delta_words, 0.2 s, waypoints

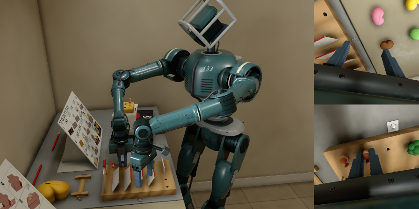R -178 792 1188, 1 100 0, 99 -1 10, 13. L -62 685 930, 0 100 0, -50 0 -87, 68. Base. Camera 836, -1 38 92, 100 2 0

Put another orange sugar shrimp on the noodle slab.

R right 0 close 2 B500500500
